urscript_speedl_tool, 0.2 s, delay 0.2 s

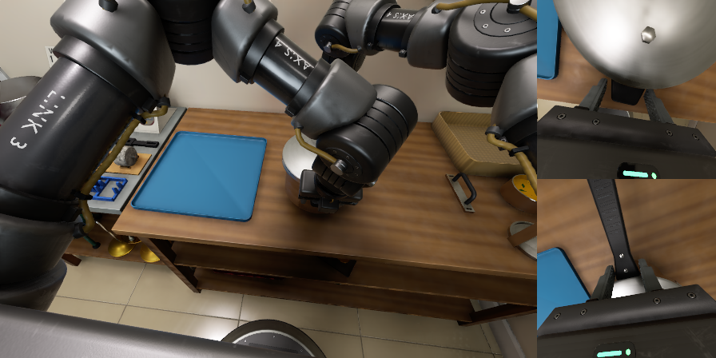R 168 385 528, 3 99 13, 98 0 -22, 42. L 121 418 292, 5 94 34, 99 0 -15, 65. Base. Head 8 49. Camera 526, 0 76 65, 100 0 0

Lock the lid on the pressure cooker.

speedl(in_tool([0.000, 0.000, 0.000, 0.00, 0.00, 0.00]), a=5) # right
rq_move(93) # right
speedl(in_tool([0.000, 0.000, 0.000, 0.00, 0.00, 0.00]), a=5) # left
rq_move(69) # left
set_base([0.000, 0.000, 0.00])
set_head([0.00, 0.00])
